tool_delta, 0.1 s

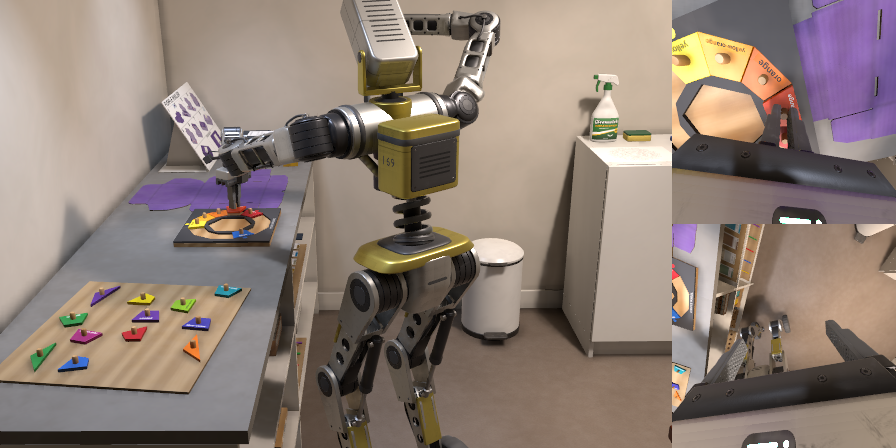R 129 439 2254, 0 100 0, 83 0 56, 110. L -330 744 2200, -5 100 3, 54 0 84, 11. Base. Camera 794, -1 35 94, 100 3 0

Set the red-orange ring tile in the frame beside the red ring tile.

L500500501500500500489 B500500500
